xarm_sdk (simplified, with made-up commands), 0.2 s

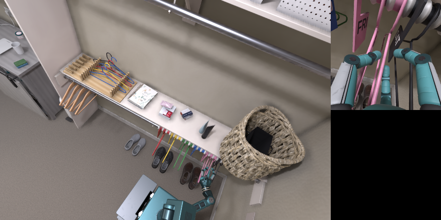R 210 559 818, -12 98 -16, 98 9 -16, 33, tips 0 -19 152, 24 14 153, -23 14 152. Base. Camera -50 -101 2320, -20 52 -83, 83 54 14
arm.set_servo_cartesian([209.7, 558.6, 818.1, -134.1, -76.7, 50.2])
arm.set_gripper_position(188)
arm.move_thumb(0.0, -19.5, 152.3)
arm.move_index(23.6, 13.6, 152.6)
arm.move_middle(-23.5, 13.5, 152.5)
base.move(0.0, 0.0, 0.0)

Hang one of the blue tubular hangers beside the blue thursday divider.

arm.set_servo_cartesian([213.2, 531.9, 822.1, -133.7, -76.6, 49.8])
arm.set_gripper_position(189)
arm.move_thumb(0.0, -19.1, 152.4)
arm.move_index(23.2, 13.3, 152.8)
arm.move_middle(-23.5, 13.3, 152.3)
